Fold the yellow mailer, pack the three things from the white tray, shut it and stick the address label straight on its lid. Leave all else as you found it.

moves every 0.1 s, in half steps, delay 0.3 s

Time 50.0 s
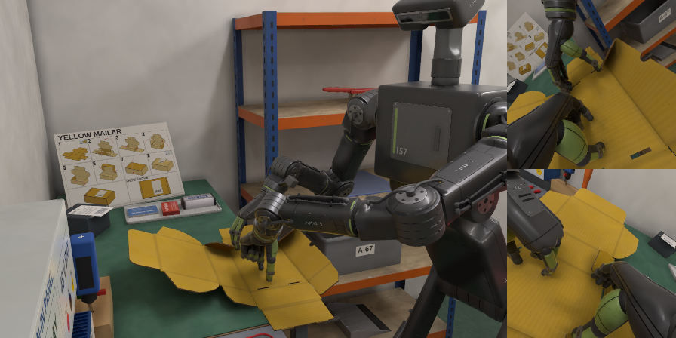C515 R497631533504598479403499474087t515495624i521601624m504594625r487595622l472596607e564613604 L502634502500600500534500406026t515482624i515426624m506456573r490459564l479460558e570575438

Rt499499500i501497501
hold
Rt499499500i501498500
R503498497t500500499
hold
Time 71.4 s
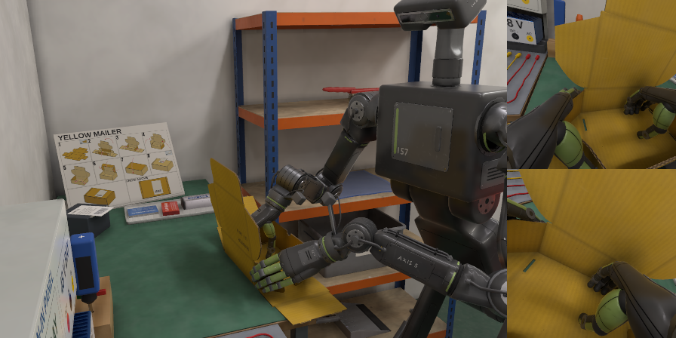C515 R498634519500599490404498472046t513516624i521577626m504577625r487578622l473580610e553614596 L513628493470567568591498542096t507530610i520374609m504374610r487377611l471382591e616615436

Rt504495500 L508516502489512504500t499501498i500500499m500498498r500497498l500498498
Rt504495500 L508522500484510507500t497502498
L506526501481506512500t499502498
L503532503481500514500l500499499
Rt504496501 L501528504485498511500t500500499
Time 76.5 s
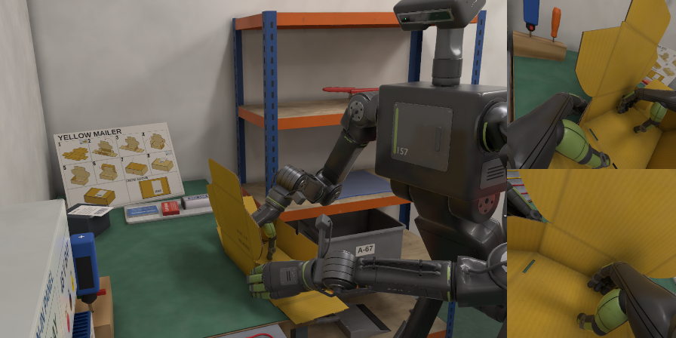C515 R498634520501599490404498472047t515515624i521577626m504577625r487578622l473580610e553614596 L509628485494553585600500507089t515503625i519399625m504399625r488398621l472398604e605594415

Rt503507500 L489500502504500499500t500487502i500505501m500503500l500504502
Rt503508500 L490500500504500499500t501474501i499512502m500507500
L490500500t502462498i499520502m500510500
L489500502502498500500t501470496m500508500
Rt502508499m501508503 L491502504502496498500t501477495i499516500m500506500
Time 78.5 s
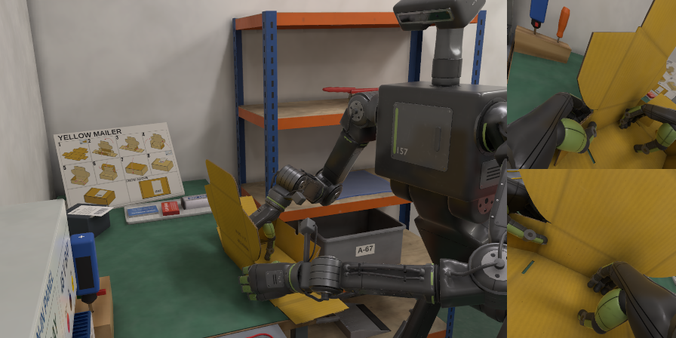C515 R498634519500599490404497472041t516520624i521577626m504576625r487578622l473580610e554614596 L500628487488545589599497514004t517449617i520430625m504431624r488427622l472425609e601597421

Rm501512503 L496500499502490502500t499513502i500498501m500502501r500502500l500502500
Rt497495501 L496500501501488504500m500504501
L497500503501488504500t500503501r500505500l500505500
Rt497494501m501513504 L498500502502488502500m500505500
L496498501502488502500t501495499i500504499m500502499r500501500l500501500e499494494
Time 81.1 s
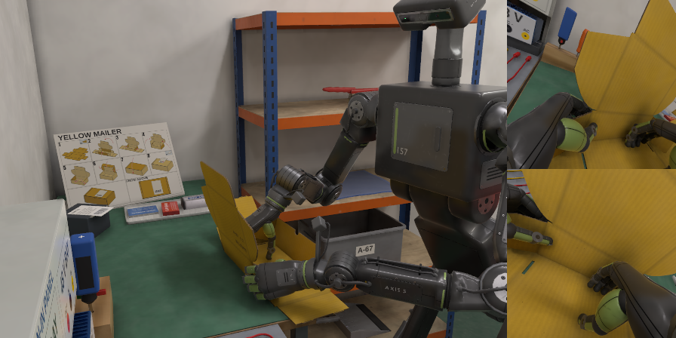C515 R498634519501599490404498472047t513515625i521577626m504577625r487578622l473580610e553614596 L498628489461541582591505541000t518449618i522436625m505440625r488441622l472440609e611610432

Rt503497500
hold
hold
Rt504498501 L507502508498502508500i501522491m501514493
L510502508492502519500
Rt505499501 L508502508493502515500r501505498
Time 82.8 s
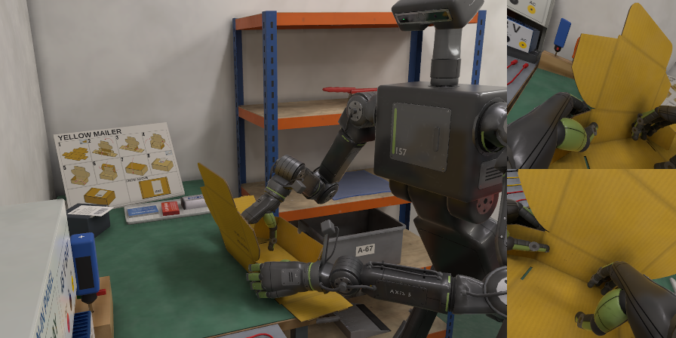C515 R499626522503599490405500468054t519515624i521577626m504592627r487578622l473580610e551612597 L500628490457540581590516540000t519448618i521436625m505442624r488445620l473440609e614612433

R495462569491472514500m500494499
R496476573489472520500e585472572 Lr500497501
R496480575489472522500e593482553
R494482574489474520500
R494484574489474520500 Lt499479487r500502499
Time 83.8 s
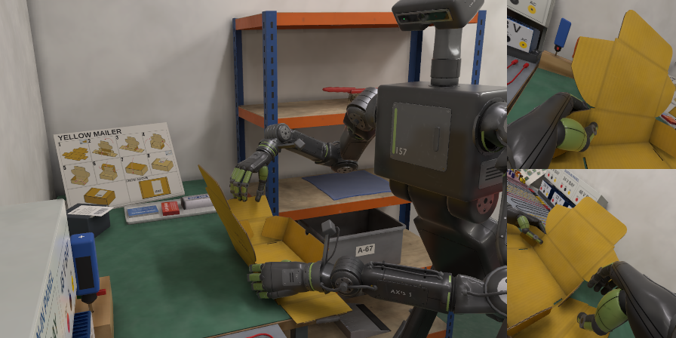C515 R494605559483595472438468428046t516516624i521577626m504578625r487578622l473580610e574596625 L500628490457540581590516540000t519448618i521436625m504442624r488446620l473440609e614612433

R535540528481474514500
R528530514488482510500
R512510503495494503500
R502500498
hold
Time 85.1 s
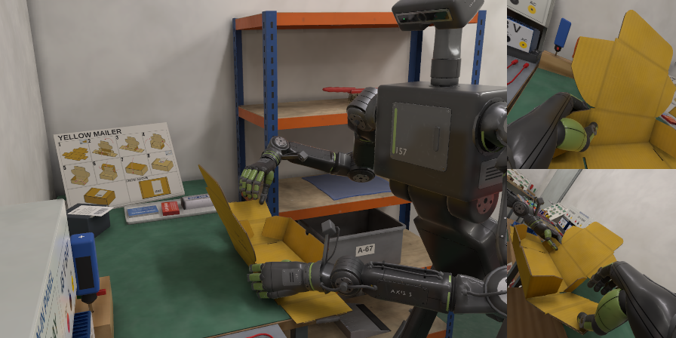C515 R499611571477585452463447424046t516516624i521577626m504578625r487578622l473580610e588602619 L500628490457541581590516540000t519448618i521436625m504442624r488445621l473440609e614612433

R506446471510492502500
R510462447518488504500
R512490427523482505500 L502498498500500502500t497480488r500499500
R512504419525480507500 L502500498495500511500
R512508417527480508500 L502500498493502523500
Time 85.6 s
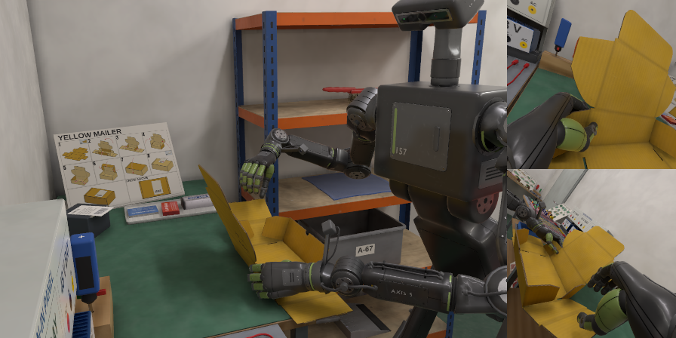C515 R500605567478587456467451420046t516516624i521577626m504578625r487578622l473580610e585600621 L500628490457541581590516540000t519448618i521436625m504442624r488446620l473440609e614612433

R512506417527480506500 L502500498490502527500i499523490r500501500
R512506417525480506500 L500500498491500525500
R512508417525480507500 L500502500495500515500
R514512417525480507500 L502500500
R512528425521478507500 Lt496480487i501524490r500498501
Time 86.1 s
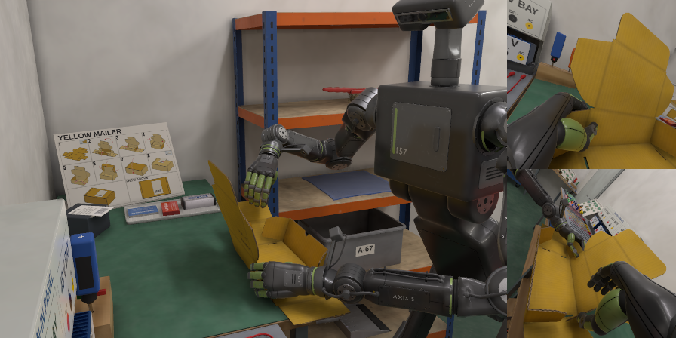C515 R503607546480595475486472405046t516516624i521577626m504578625r487578622l473580610e569593627 L500628489451538578587532538000t518448618i520435625m504443624r488446620l473440609e615612433

R510548437517478506500e426496463
R506566452511478505500
R503578466506480501500
R503578476504482501500
R504568480502486502500
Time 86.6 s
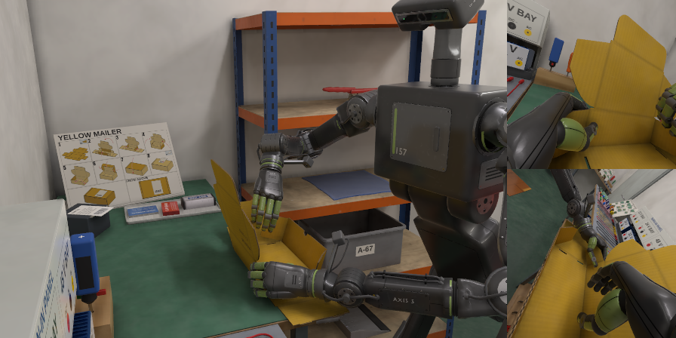C515 R506616526477597491507493401046t516516624i521577626m504578625r487578622l473580610e542584623 L500628489450537578585536538000t519448618i520435625m504443624r488445621l473440609e615612433

R503552488
R503534497
R504516499
R502512500
R500512500 Lt495481488
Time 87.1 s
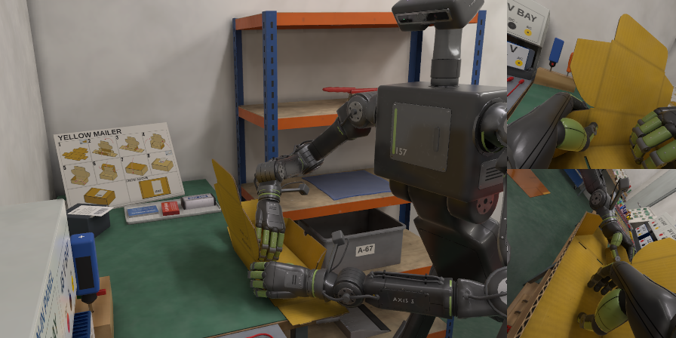C515 R506634521477597491519495402046t515516624i521577626m504578625r487578622l473580610e542593616 L500628489450538578585536538000t519448618i520435625m504443624r488445621l473440609e615613433

Rt502501501
hold
R494512499 L497500497499500504500
R487512495t503501501 L491500496498500508500
R483512494 L489500495498500510500
R481514494498498498500t500502500 L489500494498500510500
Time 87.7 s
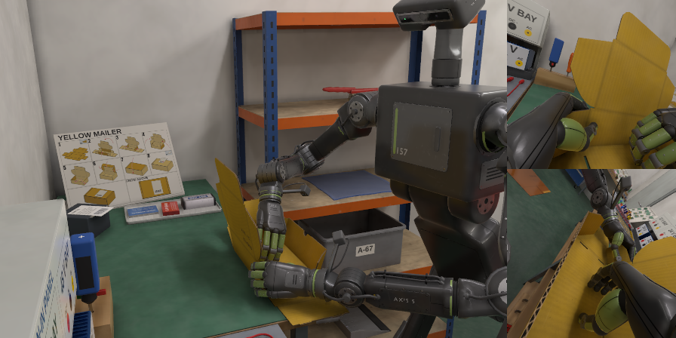C515 R506634521476597492519496402046t514516624i521577626m504578625r487578622l473580610e542593616 L500628489449537578585537538000t518448618i521436625m504443624r488445621l473440609e615613433

R481514494t498502500 L487500493496500509500
R483514494t496502500 L487500493496500507500
R487514495t495501500 L493502494499500506500t494480488
Rt493501500 L497504495
hold
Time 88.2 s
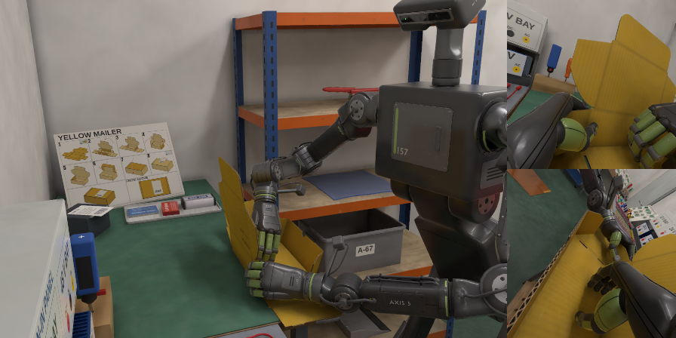C515 R503634520477597492519497402046t520516625i521577626m504578625r487578622l473580610e540594613 L498628489447535577582544536000t519448618i521436625m504443624r488445621l473440609e612612433

Rt492501500
Rt492501500
hold
Rt493501500
R498508500 L500504498500498500500t493481488
R502498500 L502504498
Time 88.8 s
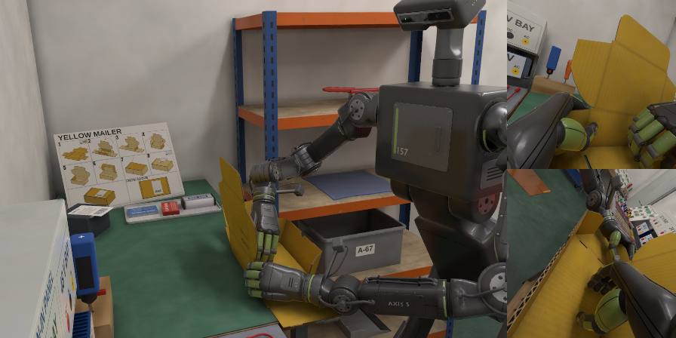C515 R502634520477597492519497402045t517517624i521577626m504578625r487578622l473580610e539595612 L498628489446534577581546536000t519448619i521435625m504443624r488445621l473440609e611611432

R503472503500502500500t499500500 L502504498
R503442507498506500500t503499500
R502422519496516499500t504499500e501472525
R501418531494528499500t504499500
R502422539492534498500
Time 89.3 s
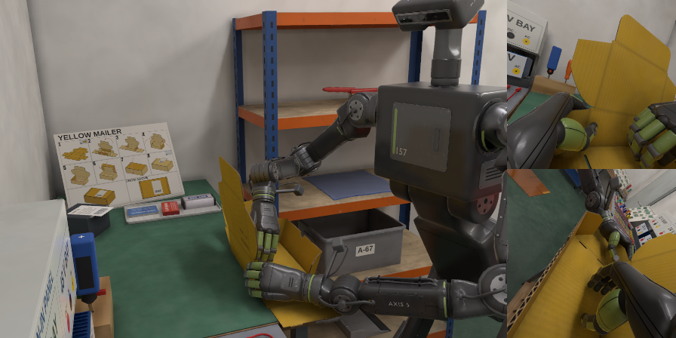C515 R502630520477597492518496402044t510518624i521577626m504578625r487578622l473580610e538592614 L498628489446534577581545537000t519448619i521435625m504443624r488445621l473440609e612612433

R502430546490534498500e535468545
R507450553484532497500t501500500e572510534
R511470564480528496500e604540521 Lt492481488
R512482576480528496500e624546513
R515488581478528497500
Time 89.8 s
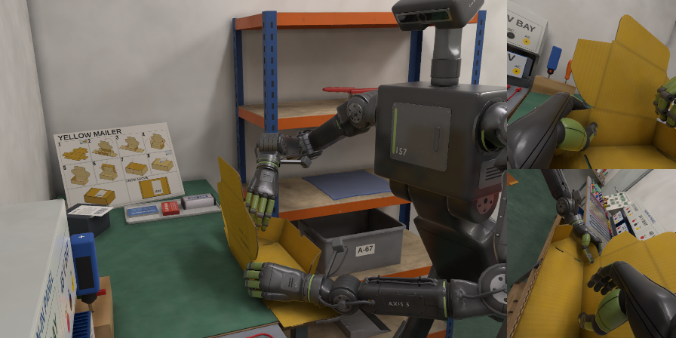C515 R502612529477597491494489401045t514517624i521577626m504578625r487578622l473580610e543584624 L498628489446534577581545537000t518448619i521435625m504443624r488445621l473440609e612611433

R515492583476528497500
R514492585476528497500
R514492585478526497500
R515494583478526497500
R515516573476522499500
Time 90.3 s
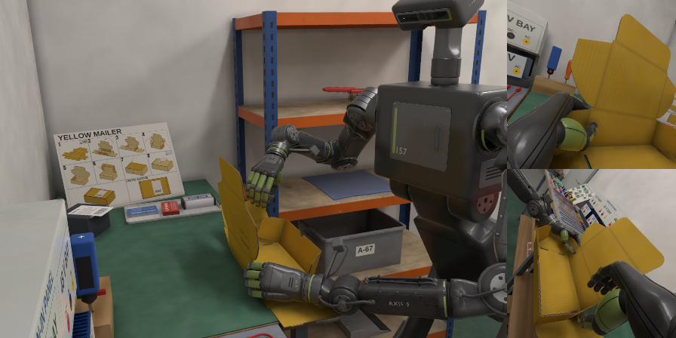C515 R505606550476594476467469411045t515517624i521577626m504578625r487578622l473580610e577595626 L498628489446534577581546537000t518448619i521435625m504443624r488445621l473440609e612611433

R515544561478514499500
R514568538483504502500
R511580515489494504500
R506556499495494503500
R503520497500498502500
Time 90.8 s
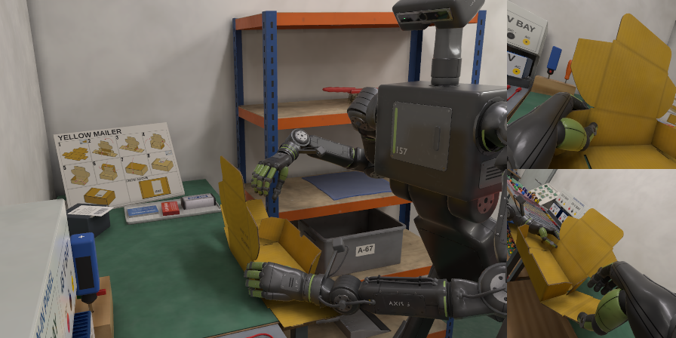C515 R509609570471588461449452429045t515517624i521577626m504578625r487578622l473580610e603600617 L498628489446534577581546537000t518448619i521435625m504442624r488445621l473440609e612611433

hold
hold
R469498491
R439498481500496500500
R434492475500490498500
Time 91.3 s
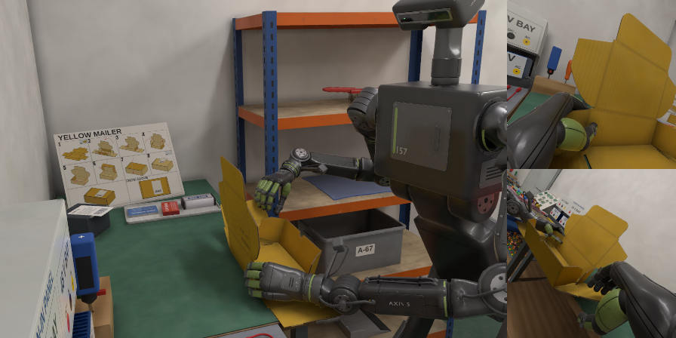C515 R510621572470584456453446430045t515517624i521577626m504578625r487578622l473580610e607603610 L498628489446534577581546537000t518448619i521435625m504442624r488445621l473440609e612611433

R447484472502484498500
R470472469504476501500
R489460465502468500500
R499454457502464498500
R502456451504464499500
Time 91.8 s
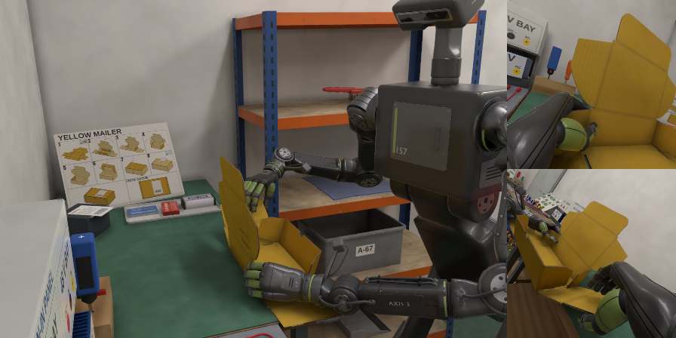C515 R498620567474585454458447426046t515517624i521577626m504578625r487578622l473580610e590605615 L498628489446534577581546537000t518448619i521435625m504442624r488445621l473440609e612611433

R507464450506464499500
R511472451504464499500
R510480453504464499500
R512484455504464499500
R512488454504464499500
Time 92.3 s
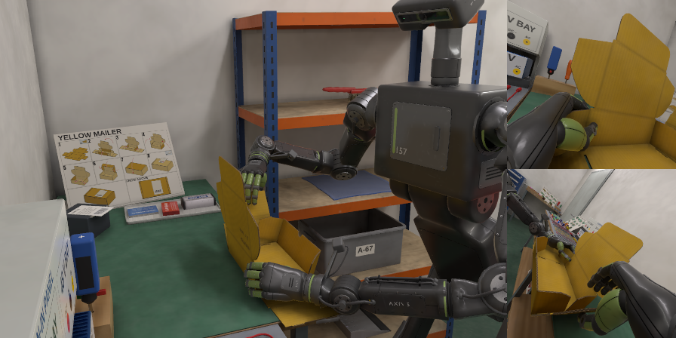C515 R497609556490587452484451414046t515516624i521577626m504578625r487578622l473580610e570600621 L498628489446534577581546537000t518448619i521435625m504442624r488445621l473440609e612611433

R512492455504466501500
R508496473502480500500
hold
hold
Rt499501500
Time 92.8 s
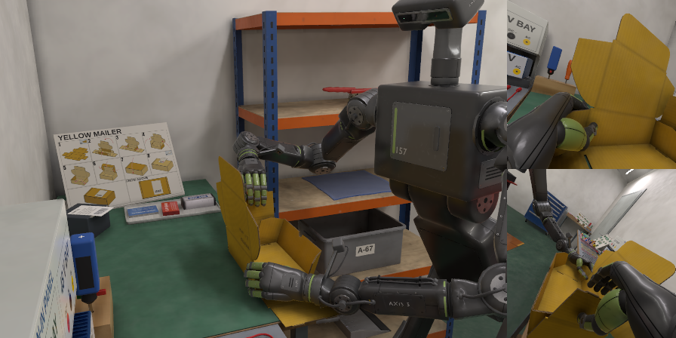C515 R501606543507589455514455412046t515516624i521577626m504578625r487578622l473580610e552594621 L498628489446534577581546537000t518448619i521435625m504442624r488445621l473440609e612611433

R503498497500498500500
R506496483498494500500t500502500 L504504499
R511494468496490499500 L506504499
R513502460
R514510462498496502500
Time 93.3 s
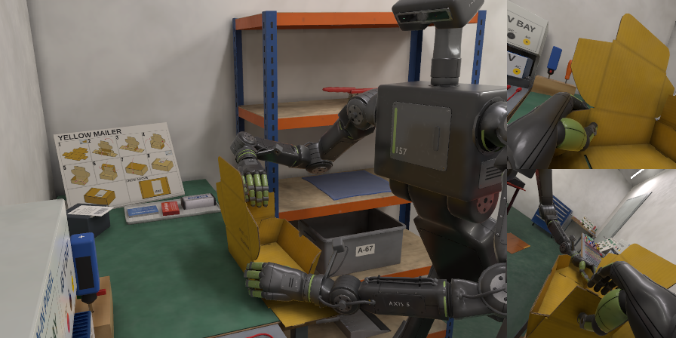C515 R502605542509589456518455413046t515516624i521577626m504578625r487578622l473580610e550594620 L498628489446534577581546537000t518448619i521435625m504442624r488445621l473440609e612611433

R511508476t499505500
L503504503
Rt499507500
Rt499507499
R503502497t499504499i500499500m500499500r500499500l500499500
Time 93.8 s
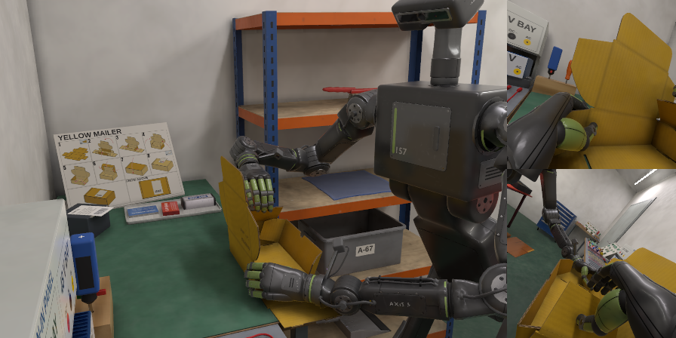C515 R504607534511588455522453414049t516513625i521577626m504578625r487578622l473580610e548596617 L498628488446534577581546537000t518448618i521435625m504442624r488445621l473440609e613611433

R506506493498502500500
R508512490496504499500r500498500l500498500
R509516488494504499500t501507500i500497500m500499500
R509518488494502499500t502512499i500495499m500498499
R508512490t502517498i500493499m500496499
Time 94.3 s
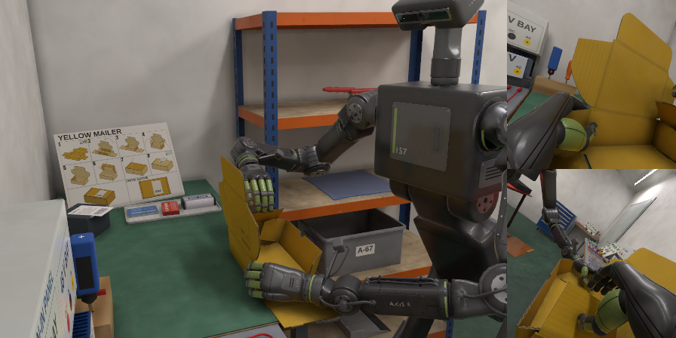C515 R504607534511588454522453414047t515514624i521576626m504577625r487578622l472580610e548596617 L498628488446534577581546537000t518448618i521435625m504442624r488445621l473440609e613611433

Rt501501500i500502500m501500500
Rt500494501
Rt500489502m500502501
R502502500t500489502
Rt500489502
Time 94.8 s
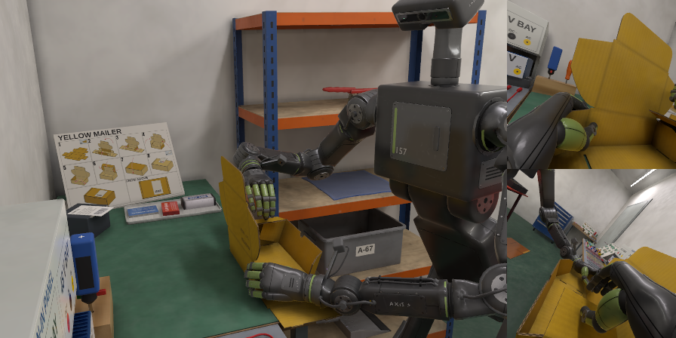C515 R506609531511587452520450415032t515526623i521572625m504575625r487576622l472578610e551599616 L498628488446534577581546537000t518448618i521435625m504442624r488445621l473440609e613612433

Rt500489501
Rt500490501
hold
hold
Rt501493500
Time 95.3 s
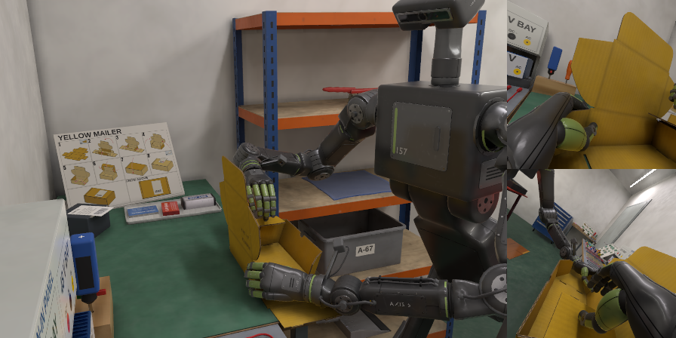C515 R506609531511587451520450416041t515519625i521576625m504576626r487576622l472578610e551599616 L498628488446534577581546537000t518448618i521435625m504442624r488445621l473440609e613612433

hold
R502504500502500500500t500500499i500499500m500499500r500496500l500496500
R502506502512500503500t501511498i500494499m500497499
R502508502520500504500t501522495i500489498m500494498r500494500l500494500
R502508502521500505500t503533490i500483496m500490497
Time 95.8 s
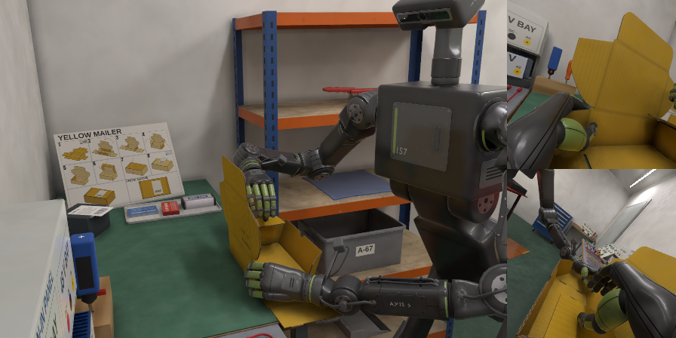C515 R506609531511587451520450416044t515516625i521576625m504576626r487576622l472578610e551599616 L498628488446534577581546537000t518448618i521435625m504442624r488445621l473440609e613612433

R500506502523502505500t503529490i500484496m500490498r500495500l500496500
R500504500523502505500t503525489i499484495m500489498r500495500l500495500
R502506500523500505500t501511496i499490498m500492499r500494500l500494500
R502506500527500506500t500503501i500493499
R502506498531500507500t498478509i501507503m500505503r500498500
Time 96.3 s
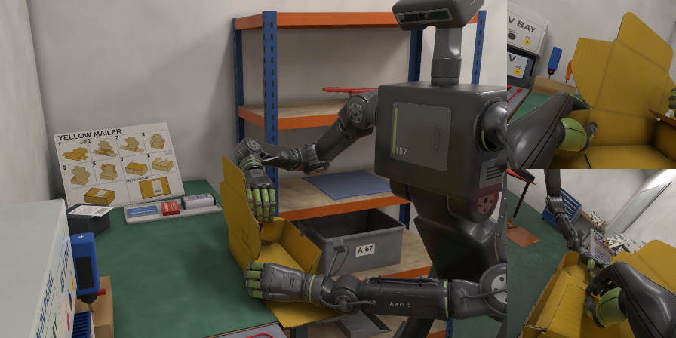C515 R505612533507595469521468408000t517549616i521559622m504565623r487569622l472571610e545593618 L498628488446534577581546537000t518448618i521435625m504442624r488445621l473440609e613612433

R503504497533500507500t498478508i501505502m500505503
R503502497533500507500t499480506i500506502m500505503r500501500l500501500
R503502497533500509500i500504501
R501504496529500508500t500497501i500504501
R500502498518500504500
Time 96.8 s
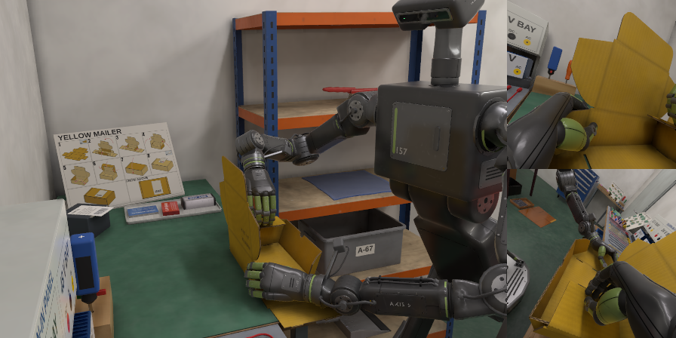C515 R505614533502600493522493403009t515537622i521561624m504563624r487564622l472566610e537586618 L498628488446534577581546537000t518448618i521435625m504442624r488445621l473440609e613612433

hold
hold
Ri500502501
R500502498 L502504500 B500500499
R497502493500498500500 L501504494 B499500497
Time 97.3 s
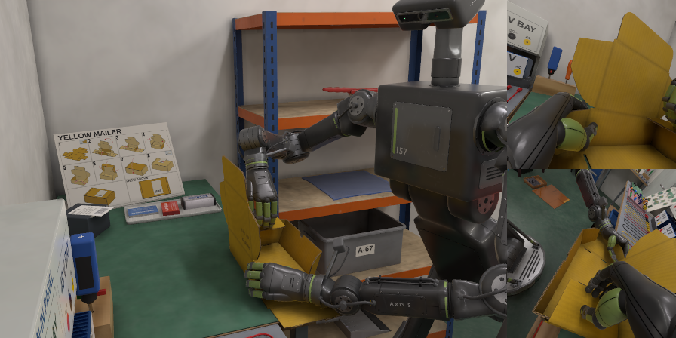C515 R505614534497599514522514403021t515529625i521565625m504565625r487565622l472567610e530584614 L498628488446534577581546537000t518448618i521435625m504442624r488445621l473440609e613612433

R495502487500496500500 L501504488500498500500 B497500494
R492502482 L498504483498496500500 B495501491
R489500477500496502500 L499504477498494500500 B494501489
R488500473500494502500 L498504473500494500500 B493501486
R484502468498494500500 L495504466500494500500 B492501484
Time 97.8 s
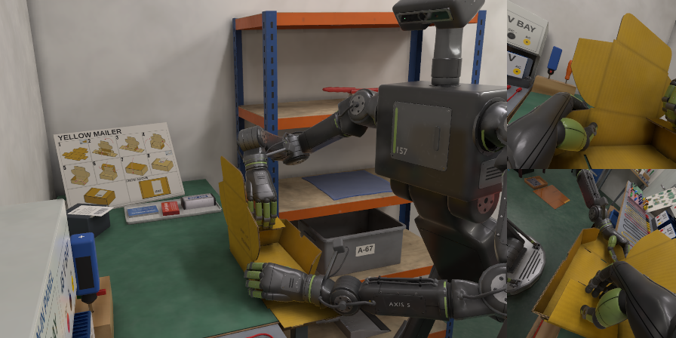C515 R505614533497599514522514404021t515529625i521565626m504565626r487565622l472567610e530585613 L498628488446534577581546537000t518448619i521435625m504442624r488445621l473440609e612611433

R481502463498492500500 L496504464500494500500 B491501482
R480500459500492500500i500501500 L494504460500492500500 B490501481
R479500456500492502500 L493504458498492500500 B489501479
R477500456500490502500 L493504456498490500500 B489501478
R477500454500490500500 L493504456500490500500 B489501478
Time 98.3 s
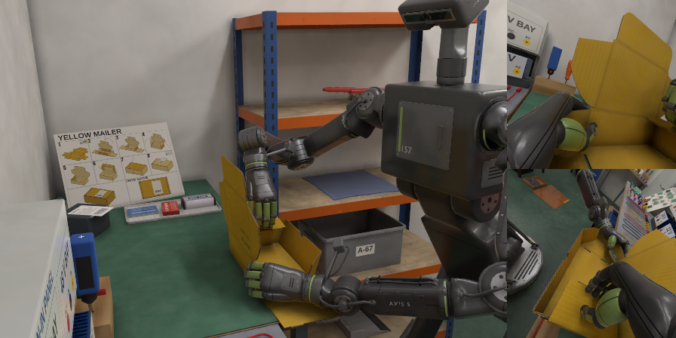C515 R505614534497599514522514403021t515529625i521565626m504565626r487565622l472567610e534589609 L498628488446534577581546537000t518448619i521435625m504442624r488445621l473440609e612610433

R477502454498492500500 L493504456500492500500 B488502478
R477500454498492502500 L492504453500492500500 B488502477
R479500456500490502500 L493504456500490500500 B489501478
R481500457500492500500 L493504458500490500500 B490501479
R480500461500492500500 L492504459500492500500 B490501480
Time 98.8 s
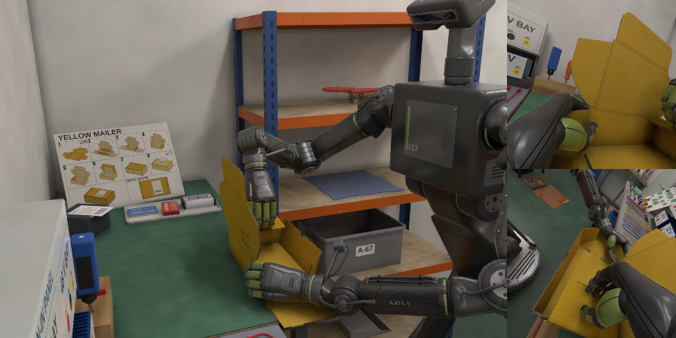C515 R505614533497599513522514403021t515529625i521565625m504565626r487565622l472567610e538590605 L498628488446534577581546536000t518448619i521435625m504442624r488445621l473440609e612610433

R481500463500492502500i499500500 L494504462500494500500 B490501481
R484500468500494502500 L495504468498494500500 B491501483
R486500472500494500500 L496504472498494500500 B493501485
R487500477500496500500 L497504477500494500500 B494501488
R490500481500496502500i501500500 L496504483 B495501490
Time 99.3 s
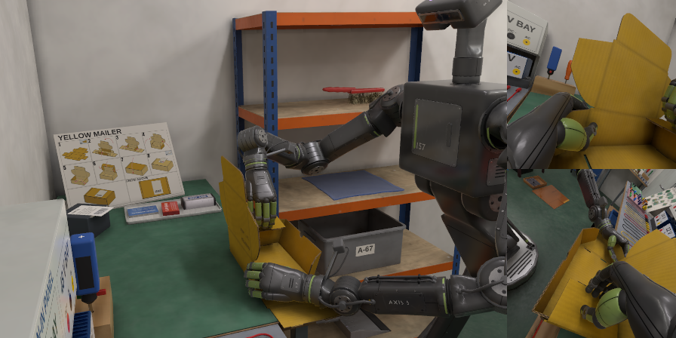C515 R505614534497599514522514403021t515529625i521565625m504565626r487565622l472567610e544589602 L498628488446534577581546536000t518448619i521435625m504442624r488445621l473440609e612609433

R492500488 L499504487500498498500 B496500493
R497500493 L499504494 B497500495
R500500498
L503504503
hold
